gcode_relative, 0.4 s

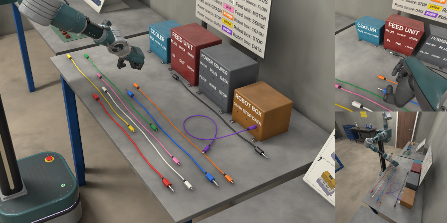R 407 -343 135, -6 43 -90, 100 2 -6, 15, tips 17 26 107, 17 68 108, 6 44 74, -10 40 66, -21 39 59. Base. Camera -222 -1772 989, 40 72 -57, 87 -49 0

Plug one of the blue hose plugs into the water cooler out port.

G91 G1 X-3.8 Y-1.7 Z-80.6 A-0.4 B1.4 C-0.8 S16.5
M100 (base) 0.0 0.3 0.0
